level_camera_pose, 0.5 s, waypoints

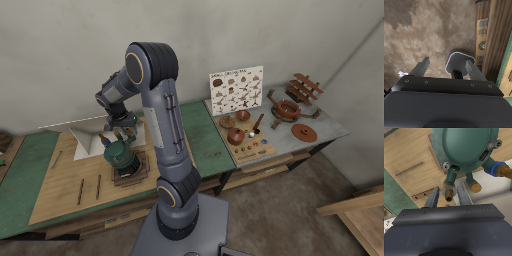R -309 569 421, 0 100 0, -100 0 2, 45. L -544 468 -356, 1 100 1, -3 -1 100, 92. Base. Head -76 52. Camera 793, 0 78 62, 100 0 0
R423642355500600500400500502045 L364617161501600501497499600092 B500500500 E500500

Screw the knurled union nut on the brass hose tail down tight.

R423642355500600500400500497005
